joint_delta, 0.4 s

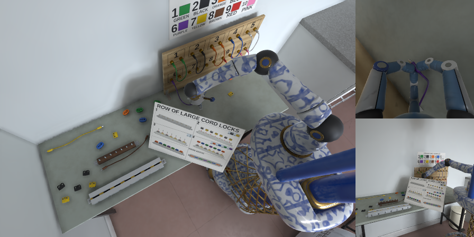R joints -21 73 47 80 -74 75 -27, 464 322 40, 20 -36 -91, -43 80 -41, 7, tips 0 -9 130, 12 5 133, -11 4 132. Torso joints 587. Base. Camera -20 644 1016, 38 -15 -91, -29 -96 4

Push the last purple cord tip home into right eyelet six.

R499501500497501501499493t500501500i491497493m508498495 B500500500
